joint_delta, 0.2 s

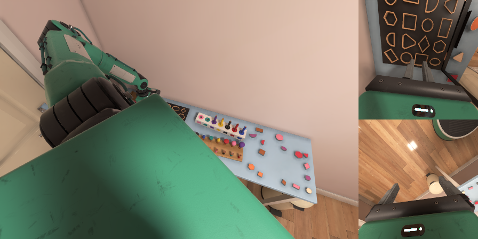R joints -35 104 -4 107 90 -48 21, 408 -559 255, 0 0 -100, 0 100 0, 110. L joints 14 83 -69 83 93 -34 116, 310 658 73, 1 -5 -100, -86 -51 1, 22. Torso joints 865. Base. Head 52 57. Camera 96 56 863, 33 43 -84, 79 -62 0

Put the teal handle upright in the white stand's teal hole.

L476523471518344491644500 B500500500
